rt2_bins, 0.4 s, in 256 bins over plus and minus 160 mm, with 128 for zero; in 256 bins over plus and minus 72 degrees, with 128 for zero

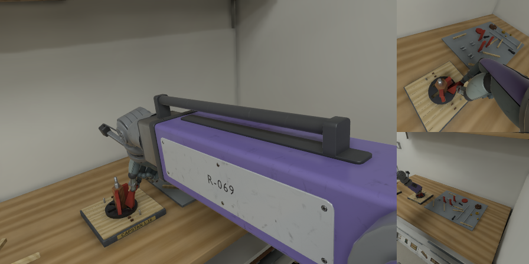R 685 -22 95, 21 37 -90, 47 -85 -24, 0, tips 16 42 122, 17 59 122, 7 33 71, -8 29 64, -17 31 56. Base. Camera 50 214 498, 75 -54 -37, -61 -79 -7

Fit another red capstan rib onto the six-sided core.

0 132 142 127 103 136 129 255 128 128 128 128 128 128 128 128 128 128 128 128 128 128 128 128 128 128
